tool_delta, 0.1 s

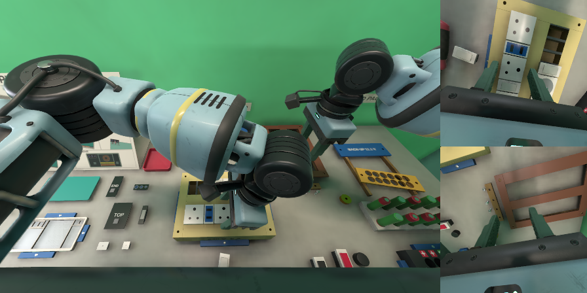R 235 323 269, 0 100 0, -2 0 100, 55. L 13 375 120, -35 94 0, -2 0 100, 55. Base. Head 0 50. Camera 448, 0 77 64, 100 0 0

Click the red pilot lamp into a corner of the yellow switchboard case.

R500500500 L504499489500500500500 E500500
